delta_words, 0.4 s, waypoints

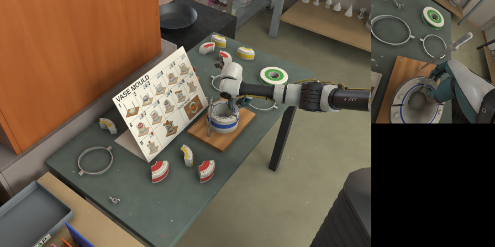R 211 1060 1117, -22 97 -9, 83 23 50, 24, tips 15 27 124, 24 66 125, 6 66 125, -10 43 56, -22 42 51. Base. Camera 1148, 0 72 69, 100 0 0

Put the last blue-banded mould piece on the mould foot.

R left 1 down 8 tipaway 0 close 14t501518494i498489497m500492497r500500500l500500500 B500500500
